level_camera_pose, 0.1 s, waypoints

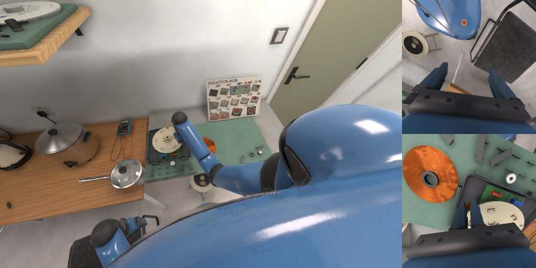R -101 712 427, 1 100 0, -76 1 -65, 13. L -307 759 -14, 0 100 0, -79 0 -62, 94. Base. Camera 1620, 0 82 57, 100 0 0
R475678357501600500424501435013 L423690247500600500421500438094 B500500500

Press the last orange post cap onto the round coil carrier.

R443674356500600500424500435000 L423690247500600500421500439094
